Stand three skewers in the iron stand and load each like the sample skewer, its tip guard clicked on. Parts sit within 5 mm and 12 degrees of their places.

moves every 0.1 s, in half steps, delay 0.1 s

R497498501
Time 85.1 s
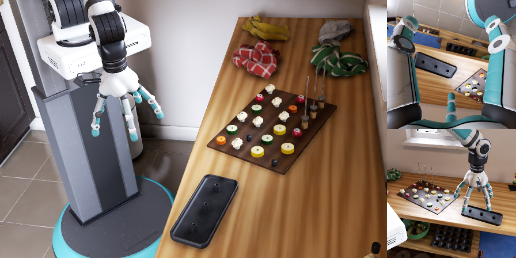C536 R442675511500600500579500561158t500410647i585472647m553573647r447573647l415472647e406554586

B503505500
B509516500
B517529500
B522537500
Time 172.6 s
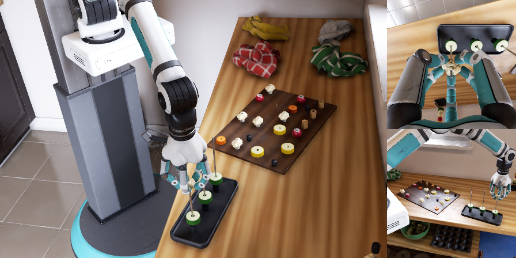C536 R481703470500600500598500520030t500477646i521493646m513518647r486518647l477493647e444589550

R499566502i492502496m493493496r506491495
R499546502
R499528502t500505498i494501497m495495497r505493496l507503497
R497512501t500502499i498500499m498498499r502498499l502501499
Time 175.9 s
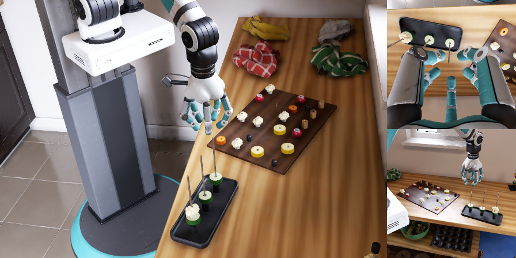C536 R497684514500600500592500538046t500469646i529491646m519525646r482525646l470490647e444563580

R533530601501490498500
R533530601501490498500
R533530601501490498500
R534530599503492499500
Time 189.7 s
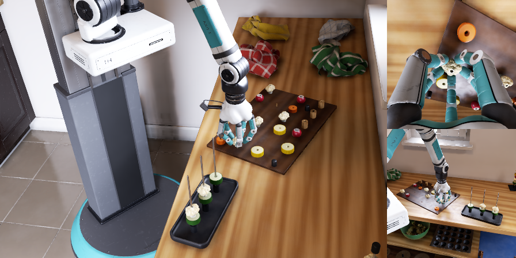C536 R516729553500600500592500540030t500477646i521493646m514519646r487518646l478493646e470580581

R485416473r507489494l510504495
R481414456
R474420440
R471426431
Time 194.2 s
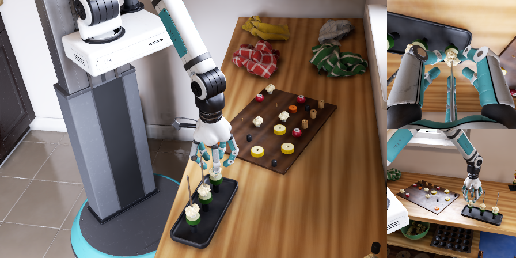C536 R498711506500600500592500540045t500469647i529491647m518525647r482525647l470490647e452578565

R497416501t500503500i497501500m498498500r502497500l504501500
R497400501499502502500t500503499i496501498m498497498r503496498l505502498
R500392504499504502500t500501500i499500500m500499500r501499500l502501500
R505392509500506500500t500501500i499500500m499499500r501499500l502501500
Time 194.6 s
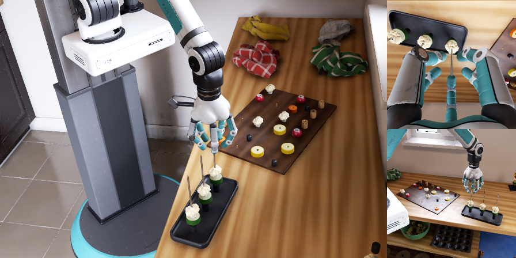C536 R498691507500600499592500538040t500472646i526491646m516522646r484522646l474491646e447569573

R512408520500506500500t500504499i495502499m497496499r503496498l505502498
R528436539500506500500t500501500i499500500m500499500r501500500l501500500
R543468560502508501500l499500500
R556498576502508501500m501502501r499502501
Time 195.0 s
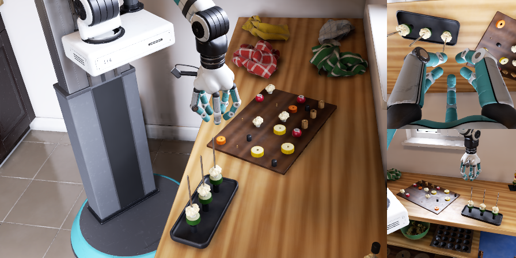C536 R504677515500600499594501534037t500473646i525492646m516521646r485521646l475492646e445563581

R560520582500508500500
R562532582501508498500
R560538584501508498500
R560540582501508498500
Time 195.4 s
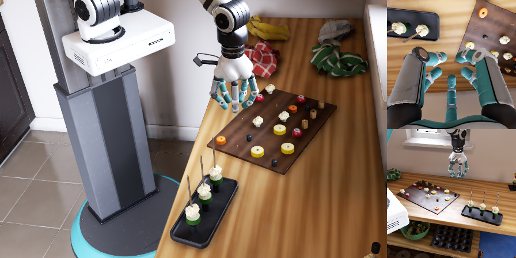C536 R518683533500600499596501528039t500473646i525491646m516522647r484522646l474492646e451564586

R558540581501510498500
R558540581500510500500
R560540584500508500500
R560538582501508498500
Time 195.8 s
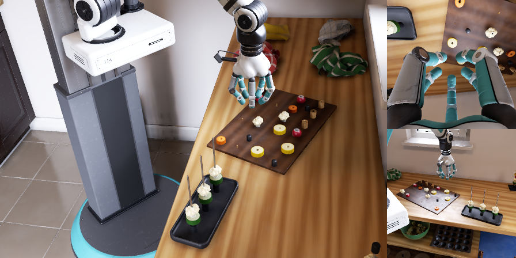C536 R531692550499600499598501521039t500473646i526491646m516522647r484522646l474492646e461567591

R558538581501508498500
R558538581501508498500
R560540582501508498500
R560540582501508498500
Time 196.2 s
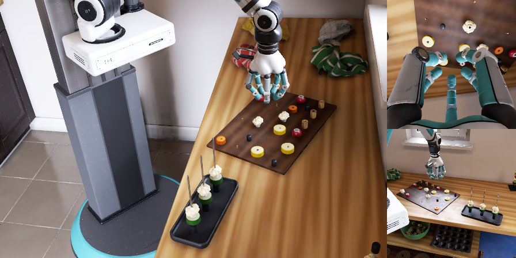C536 R545701568499600499599501515039t500473646i526491646m516522647r484522646l474492646e471573596

R558538581501508498500
R558538581501508498500
R560538582500508500500
R560540584500508500500
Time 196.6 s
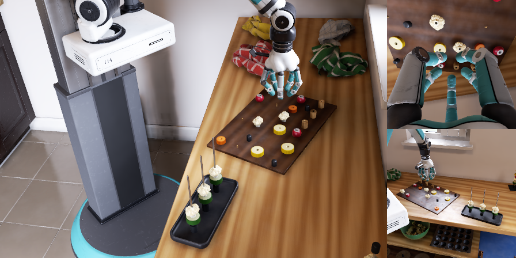C536 R560711588499600499600501508039t500473646i526491646m516522647r484522646l474492646e481582603

R560540582501508498500
R558538581
R555536578501504498500
R551536572
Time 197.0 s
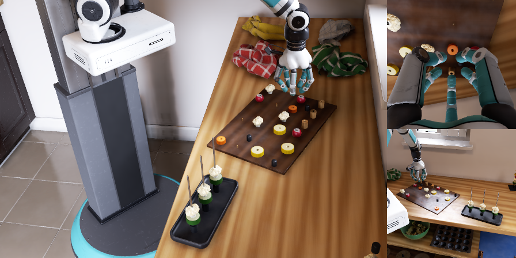C536 R571719604499600499600501504039t500473646i526491646m516522647r484522646l474492646e490594611

R540532557
R523526535
R509518514
R500508504
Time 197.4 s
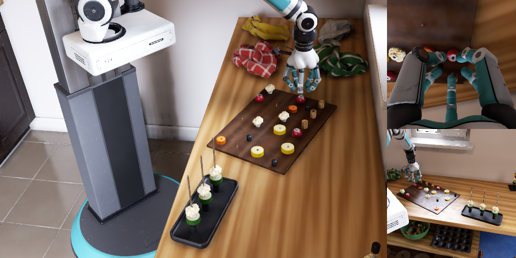C536 R577725612499600499600501504039t500473646i526491646m516522647r484522646l474492646e494603615

hold
hold
R498508499
R498520499
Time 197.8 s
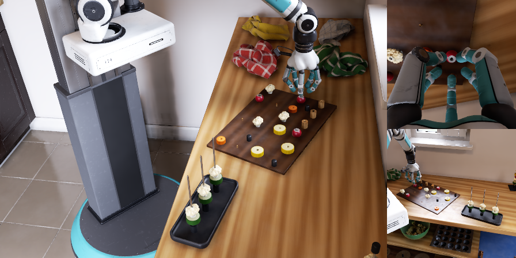C536 R578726612500600499600500504039t500473646i526491646m516522647r484522646l474492646e495604615

R496536499503498499500
R496546500t500501500m499499500r500499500l501500500
R496540500t500504500i497501500m497496500r502496500l504501500
R497526501
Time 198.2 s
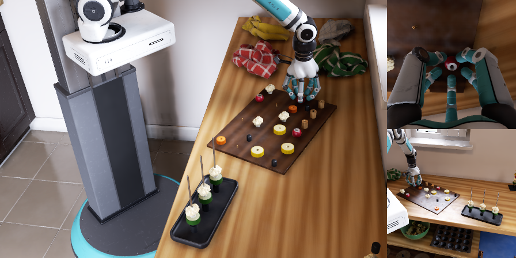C536 R577735612500600501600500505037t500474646i525491646m515521647r484521646l475492646e497609615

R497510501t500504500i496502500m497496500r503496500l504501500
Rt500504500i496502500m497496500r503496500l504501500
Rt500504500m497496500r503496500l504502500
Rt500505500i496501500m497495500r503496500l504502500
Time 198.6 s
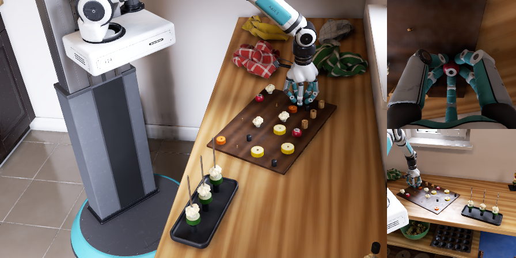C536 R577737612500600501600500505027t500478647i521493646m512518647r487517647l479493647e497610615

R498498499t500499500i496501500m500499499r501500500l501500500
Ri496501500m500500499r500500499
R498496499t500504498i497501499m496494497r503496498l505502498
R497486501t500509497i493502496m493490495r506491495l510504495
R496472499t500509497i492503495m493490495r507491495l511504495
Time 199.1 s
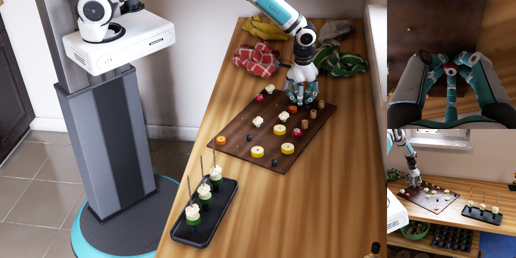C536 R577737612500600501600500505026t500478647i519494647m512517647r488517647l480493647e497610615

R490460487
R484452470
R473456442m493490494
R462462416r506491495
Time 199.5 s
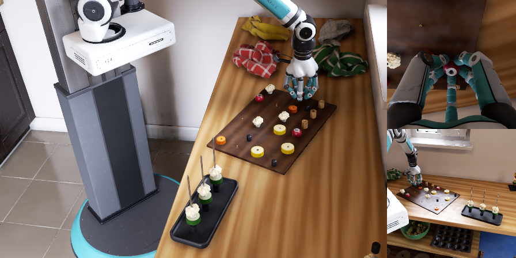C536 R576728608500600500600500505025t500479647i519494646m512517647r489516647l481493647e494602611

R456466403t500508496i491502495
R456466403m493489494
R456468403i491503495m492489494r507490495l511504495
R454468403r507490494l511504494
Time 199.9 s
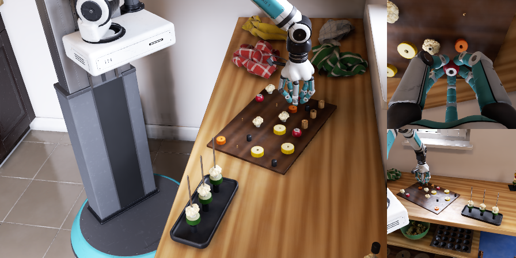C536 R567722587500600501600499505024t500479647i519494646m512516647r489516647l481493647e488593601

R453468402t500509496m492488493
R452468404i490503495
R451468406
R449468407m491488493r507490494l511504494
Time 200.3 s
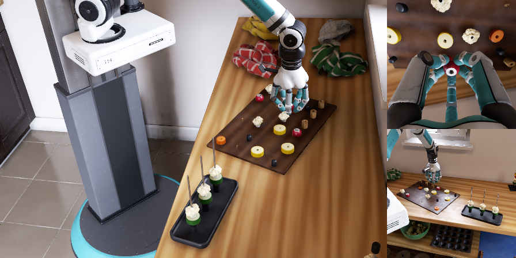C536 R558715566500600501600500505024t500479647i519494646m512516647r489516647l481493647e481588591

R446466408t500510495l512504494
R443468409r507489493
R441468408m491487492
R441468410
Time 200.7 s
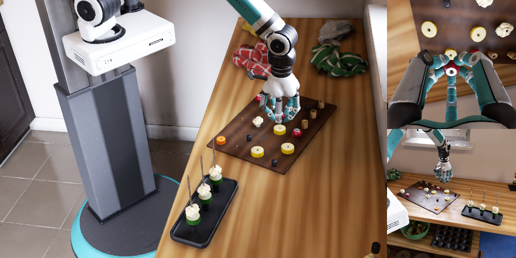C536 R546709545500600501600499505024t500479647i519494646m512516647r489516646l481493647e474583583

R437466413497500501500
R437468415
R434466416
R432468415
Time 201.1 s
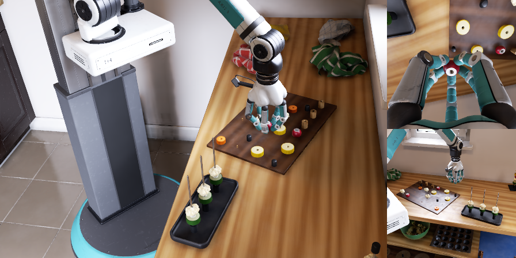C536 R534702526500600500600500505024t500479647i519494646m512516647r489515646l481493647e466580576

R432468417
R431468419
R428466420
R425468423
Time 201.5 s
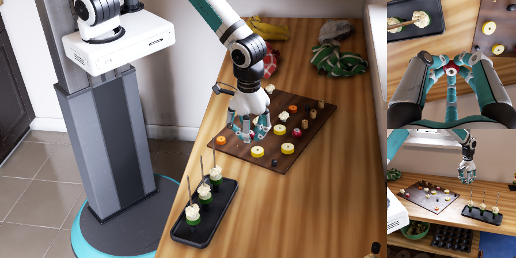C536 R519695508500600500600500505024t500479647i519494646m512516647r489515646l481493647e458578569

R422468424
R422468424
R422468424
R422468426
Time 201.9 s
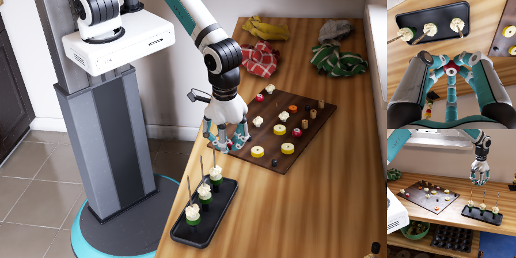C536 R503689491500600500600500505024t500479647i519494646m512516647r489515646l481493647e450577563

R421468428
R422472431
R432486439
R446502451
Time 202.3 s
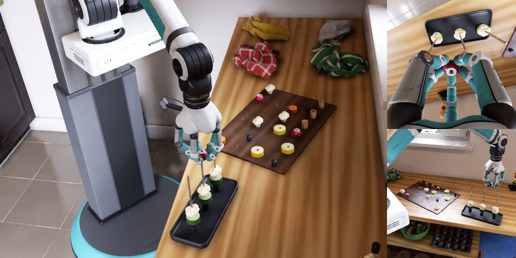C536 R487683475500600500600500505024t500479647i519494646m512516647r489515646l481493647e443579557

R468514472
R485520488
R494514498
hold
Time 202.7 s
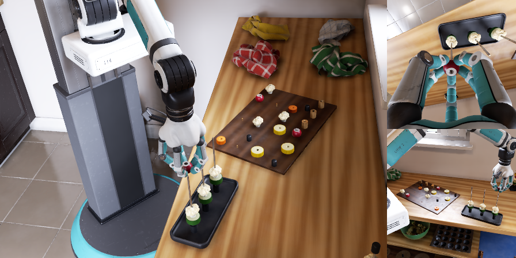C536 R481686470500600500600500505024t500479647i519494646m512516647r489515646l481493647e442582554

hold
hold
hold
R501498503
hold
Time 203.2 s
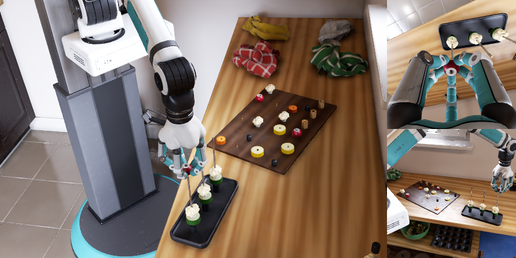C536 R481686470500600500600500505024t500479647i519494646m512516647r489515646l481493647e442582554

hold
Rt501511495i491503496m491486492l511505495
hold
hold
R499508504t501510495m491487492r507491494l510505494
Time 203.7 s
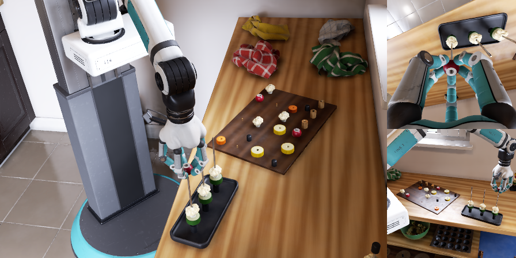C536 R481686470500600500600500505024t500479647i519494646m512516647r489515646l481493647e442582554

R499520504
R499528502t501510495i492503496m492488492r506491495l509504495
R497534501t501509495
R497554501t501509496m492488493
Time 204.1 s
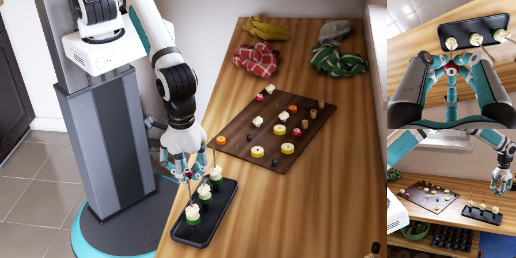C536 R482692470500600500600500505024t500479647i519494646m512516647r489516646l481493647e443584553

R497574501t501509495i493503496r505492495l508504496
R497584501
R497578501
R499558502
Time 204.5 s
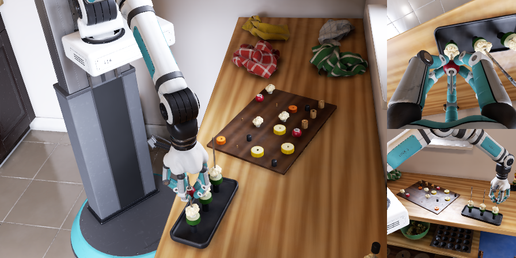C536 R481709470500600500600500505024t500479646i519494646m512516647r489516646l481494647e445592548

R499536502t501506497i495502498m494491495r504494497l506502497
R499516502t500502499i498501499m498497498r501498499l502501499
R497506501t500499500i501500500m500501500r500501500l499500500
R497500501r500501500
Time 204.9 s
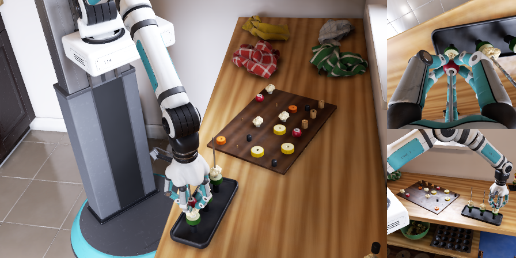C536 R482715470500600500600500505026t500478647i520494647m513517647r489517647l480493647e445595547

Rt500499500i501500500m501500500r500501500l499500500
Rm501500500r499501500
Rt500497500i503499500m502502500r498502500l497499500
Rt500496500i504499500m503504500r497503500l496499500
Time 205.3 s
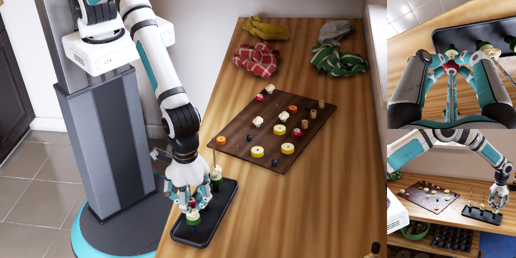C536 R481715470500600500600500505029t500477647i521493647m514518648r488518647l479493647e445595547

hold
R499494502t500499500i501499500m501502500l499500500
R499484502t500499500i502499500m501502499r498502500l498499500
R499468502
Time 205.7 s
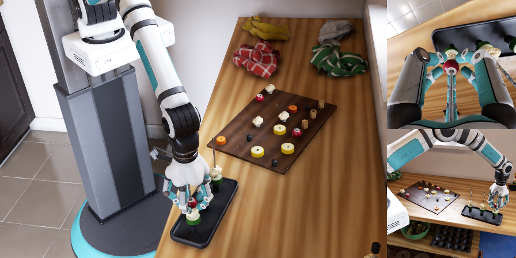C536 R482714470500600500600500505036t500474647i524492647m516521647r485521647l476492647e445594547

R497444501
R497420501
R497402501
R499396502
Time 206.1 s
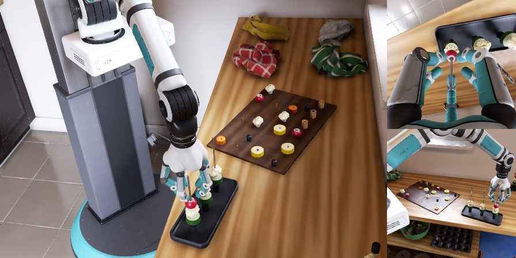C536 R481695470500600500600500505039t500473647i526492647m517522646r484522647l474491647e443586552

R502396505500502500500
R509404514
R524428531500502500500
R541458548502502501500
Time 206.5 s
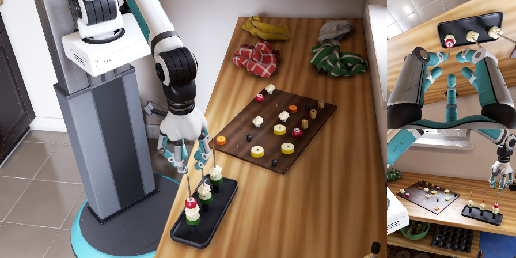C536 R484679473500600499600500504039t500473647i526492647m517522646r484522647l474491647e442578559

R557488563502502501500
R566512573500502500500
R566530578500504500500
R564536577
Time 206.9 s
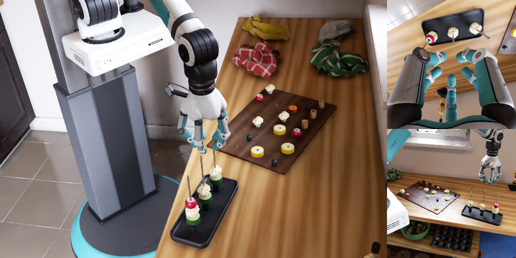C536 R498680488499600499600501501039t500473647i526492647m517522646r484522647l474491647e447574565

R563540574501502498500
R564540572501502498500
R564540572
R563540574501502498500
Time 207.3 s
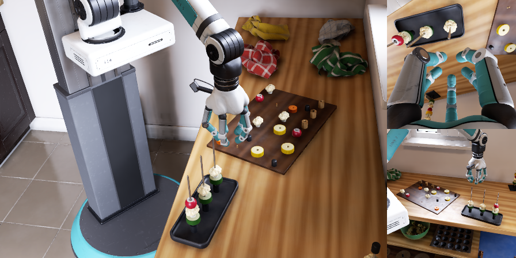C536 R512689504500600500600500500039t500473647i526492647m517522646r484522647l474491647e454574570

R563540574501504498500
R563540574
R563540574500502500500
R563540574500502500500
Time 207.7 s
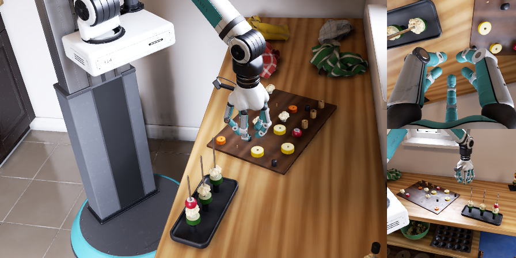C536 R526698520500600500600500498039t500473647i526492647m517522646r484522647l474491647e462577575

R564538572501502498500
R564540572501504498500
R564540572
R564540572501502498500
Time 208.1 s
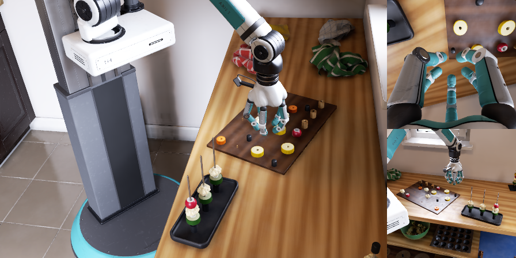C536 R541708536500600500600500496039t500473647i526492647m517522646r484522647l474491647e472583580

R563538574501502498500
R563538574
R563538574
R562538572500502500500
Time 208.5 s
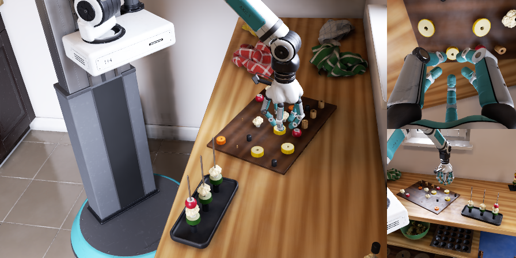C536 R555717552500600500600500495039t500473647i526492647m517522646r484522647l474491647e481591586

R555536562
R542534551501500498500
R524528531
R509520514
